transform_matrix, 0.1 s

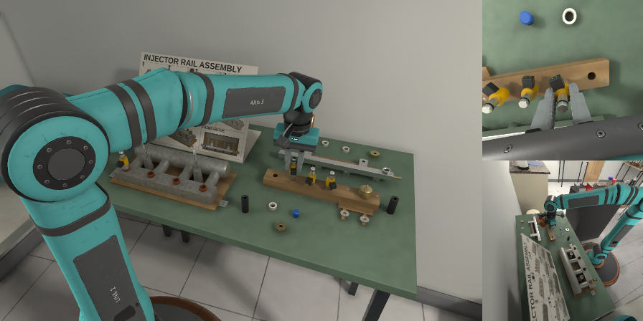R 600 50 80, 0 0 -100, -54 84 0, 21. Camera 50 -420 671, 48 62 -62, 78 -63 -3
matrix: -0.841 -0.541 -0.003 0.600 -0.541 0.841 -0.005 0.050 0.005 -0.002 -1.000 0.080; gripper: 0.021

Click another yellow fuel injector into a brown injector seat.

matrix: -0.834 -0.552 -0.001 0.579 -0.552 0.834 -0.002 0.063 0.002 -0.001 -1.000 0.103; gripper: 0.001
